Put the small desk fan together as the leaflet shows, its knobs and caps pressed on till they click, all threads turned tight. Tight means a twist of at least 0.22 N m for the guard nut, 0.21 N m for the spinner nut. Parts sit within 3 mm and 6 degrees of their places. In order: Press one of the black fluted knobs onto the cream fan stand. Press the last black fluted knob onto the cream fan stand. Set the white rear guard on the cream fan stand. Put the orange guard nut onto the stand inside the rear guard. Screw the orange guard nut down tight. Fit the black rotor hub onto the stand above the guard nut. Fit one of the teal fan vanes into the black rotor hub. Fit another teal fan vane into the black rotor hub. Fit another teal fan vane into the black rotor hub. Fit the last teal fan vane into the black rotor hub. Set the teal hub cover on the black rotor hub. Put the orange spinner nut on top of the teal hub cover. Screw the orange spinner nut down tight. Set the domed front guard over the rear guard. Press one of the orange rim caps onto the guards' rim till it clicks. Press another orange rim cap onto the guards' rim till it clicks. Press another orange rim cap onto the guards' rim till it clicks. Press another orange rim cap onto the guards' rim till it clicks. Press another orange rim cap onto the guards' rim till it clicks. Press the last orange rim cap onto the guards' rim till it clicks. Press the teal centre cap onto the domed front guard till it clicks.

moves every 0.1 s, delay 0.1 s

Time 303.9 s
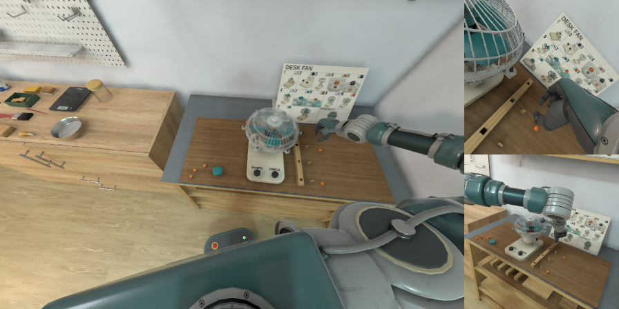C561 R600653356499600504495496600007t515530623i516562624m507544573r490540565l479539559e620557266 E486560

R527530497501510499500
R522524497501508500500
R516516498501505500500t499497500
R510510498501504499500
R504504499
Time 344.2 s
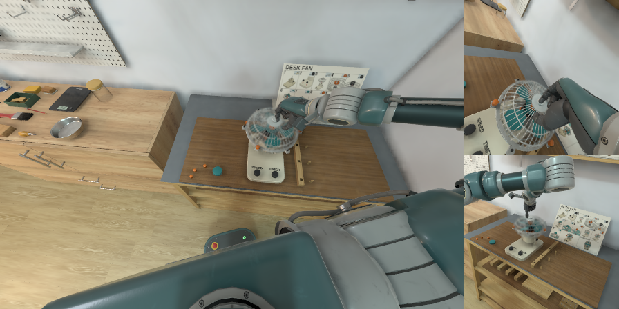C561 R544613343491599512453485587012t515528624i515566625m507543574r490540566l479539559e618536267 E486560

R494505503497508505500e507540497
R487506502497506505500e504540502
R480507501497503505500
R473505501496501505500e496537513
R468503501496499504500e492534518
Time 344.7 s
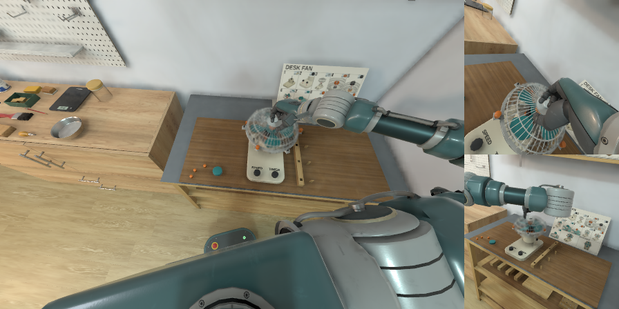C561 R536616344482598507462487592012t515528624i515566625m507543574r490540566l479539559e619559269 E486560

R463500500496497503500e488531523
R460498498496495501500e486527526
R459496497497494500500e483521529
R459493496498493499500e481515530
R460491495499492498500e479510531
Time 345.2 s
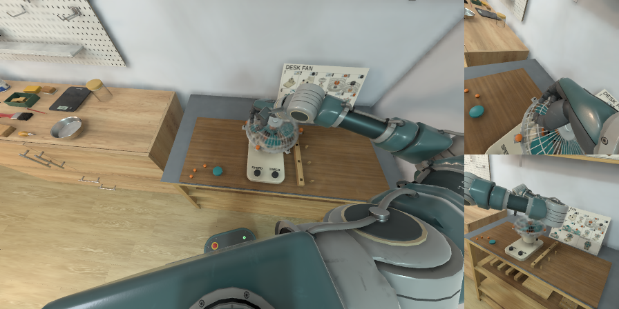C561 R516615343480598499454492588012t515528624i515566625m507543574r490540566l479539559e611573284 E486560

R461490494499491497500e478506531
R464490493500491496500e477502530
R468489492501491495500e479498527
R472489492502491494500e480495525
R476489492502492494500e481493522
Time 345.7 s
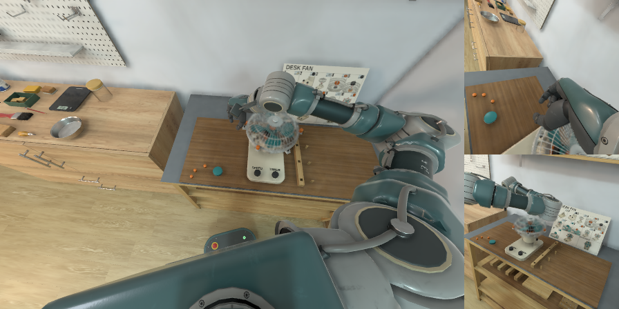C561 R498609340489599497439496579012t515528624i515566625m507543574r490540566l479539559e598574300 E486560

R480490493502494495500e483493518
R483492494501495495500e485492516
R486493494501495495500e488493513
R490494495502496496500e491493509
R493496496502498497500e494494506
